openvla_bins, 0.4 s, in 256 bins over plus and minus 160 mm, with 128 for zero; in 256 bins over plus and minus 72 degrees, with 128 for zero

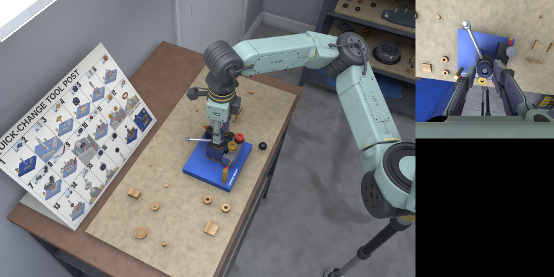R 31 -18 962, -1 60 80, 29 -77 57, 36. Base. Camera 906, 1 -60 -80

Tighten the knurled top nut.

128 128 128 129 77 59 77 128 128 128
